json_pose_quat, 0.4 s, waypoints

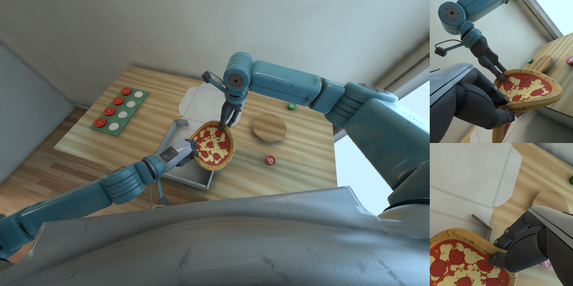R 424 -74 955, -39 43 -82, 55 -61 -58, 0, tips 14 35 125, 22 48 125, 4 50 125. L 321 40 957, 31 -35 -88, -59 66 -47, 0, tips 15 -36 125, 21 -51 126, 4 -51 126. Base. Camera 110 -7 1415, 47 -5 -88, -11 -99 0
{"right": {"position": [0.424, -0.074, 0.955], "rotation": [0.283, -0.889, -0.343, 0.111], "gripper": 0.000, "thumb": [0.014, 0.035, 0.125], "index": [0.022, 0.048, 0.125], "middle": [0.004, 0.050, 0.125]}, "left": {"position": [0.321, 0.040, 0.957], "rotation": [0.086, -0.349, 0.906, -0.225], "gripper": 0.000, "thumb": [0.015, -0.036, 0.125], "index": [0.021, -0.051, 0.126], "middle": [0.004, -0.051, 0.126]}, "base": [0.000, 0.000, 0.000]}

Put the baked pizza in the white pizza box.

{"right": {"position": [0.425, -0.074, 0.955], "rotation": [0.283, -0.889, -0.342, 0.111], "thumb": [0.015, 0.045, 0.123], "index": [0.021, 0.043, 0.124], "middle": [0.004, 0.049, 0.125]}, "left": {"thumb": [0.016, -0.045, 0.123], "index": [0.020, -0.045, 0.124], "middle": [0.004, -0.049, 0.125]}, "base": [0.010, 0.041, -0.080]}
